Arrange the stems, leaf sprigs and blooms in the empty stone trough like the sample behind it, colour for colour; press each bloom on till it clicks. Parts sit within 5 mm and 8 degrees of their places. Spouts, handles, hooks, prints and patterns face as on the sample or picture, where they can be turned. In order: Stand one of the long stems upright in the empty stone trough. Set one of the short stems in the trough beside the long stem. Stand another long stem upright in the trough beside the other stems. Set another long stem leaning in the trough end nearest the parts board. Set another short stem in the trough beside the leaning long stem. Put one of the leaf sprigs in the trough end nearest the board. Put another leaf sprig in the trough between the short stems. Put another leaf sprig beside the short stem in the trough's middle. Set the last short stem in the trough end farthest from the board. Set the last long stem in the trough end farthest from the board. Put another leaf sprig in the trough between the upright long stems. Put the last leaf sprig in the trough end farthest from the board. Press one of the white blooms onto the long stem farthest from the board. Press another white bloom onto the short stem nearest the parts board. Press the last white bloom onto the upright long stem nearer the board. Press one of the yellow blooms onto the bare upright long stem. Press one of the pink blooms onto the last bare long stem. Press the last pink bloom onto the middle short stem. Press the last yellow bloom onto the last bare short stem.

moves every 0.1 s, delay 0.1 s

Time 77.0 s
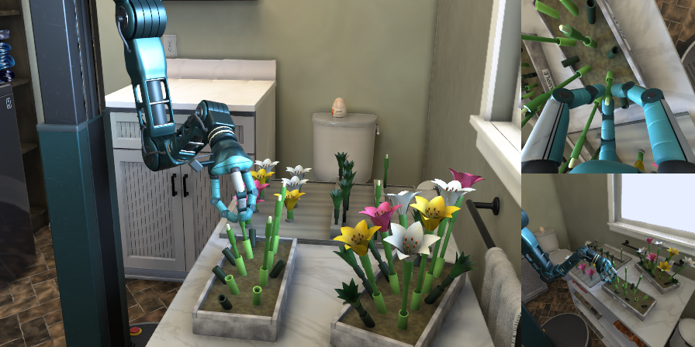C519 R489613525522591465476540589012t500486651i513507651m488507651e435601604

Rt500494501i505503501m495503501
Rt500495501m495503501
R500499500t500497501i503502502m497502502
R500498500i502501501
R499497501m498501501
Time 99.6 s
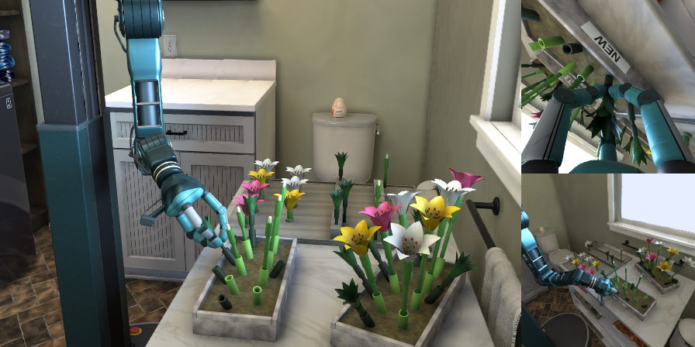C519 R478623514561576478504525597006t500487651i509505651m491505651e428602605

R501502500i486493491m514493492
Ri486493491m514493491
Rt500508496i489495494m511495494
R501501500t500503499i496498498m504498498
Rt500499500i501500500m499500500
R500501500t500499500m499501500
Rt500498500i501501500m499501500
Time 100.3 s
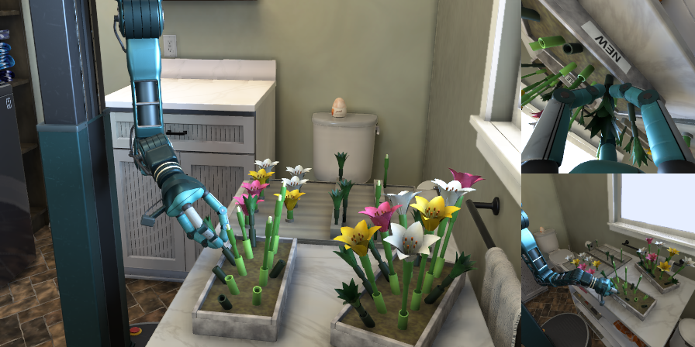C519 R478623514561576478504525597009t500486652i510506651m489506651e428602605

R500500500t500498500i502501500m498501500
Rt500494500i506504500m494503500
Rt500488501i512507501m489506501
Rt500484501i516509501m485509501
Rt500485500i515509501m485508501
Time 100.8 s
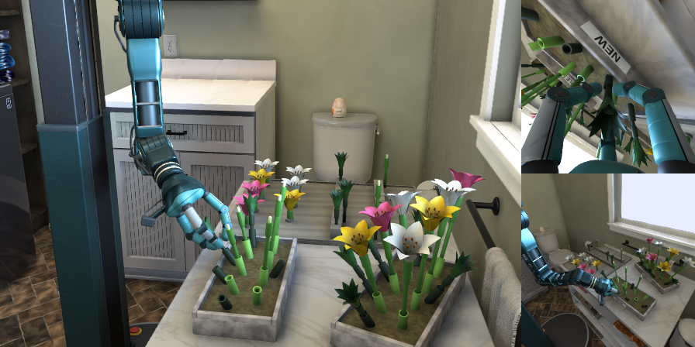C519 R478623514561576478504525597028t500476652i519511652m481511652e428602605

Rt500491500
hold
R500499500
R497496501
R492491503
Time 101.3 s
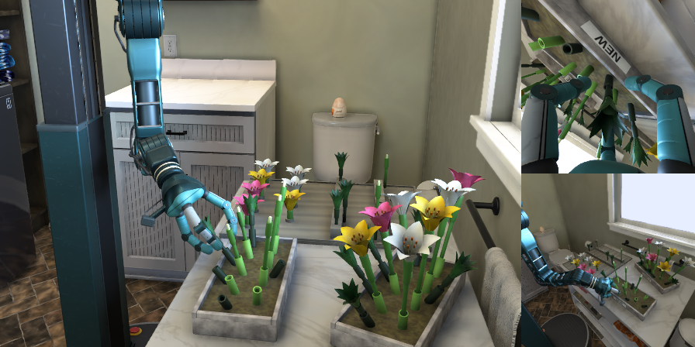C519 R477622514561576478504525597055t500464652i531518652m469518653e428602605

R485483505
R479476506
R477472507
R477471507
R481475507
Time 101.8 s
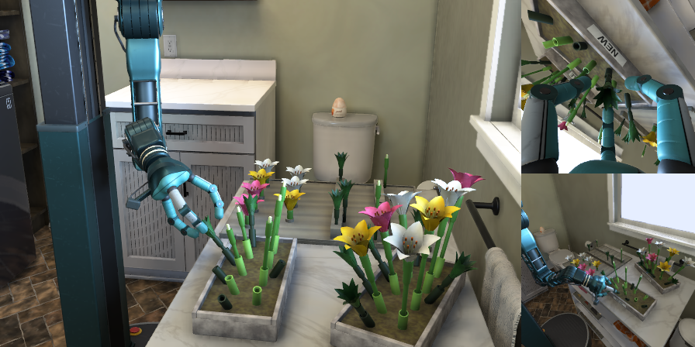C519 R468611517561576478504525597055t500464653i531518652m469518653e426602605

R488480509501498501500
R502484516501495503500
R514486523501492506500
R526490531501489508500
R534492536501487509500
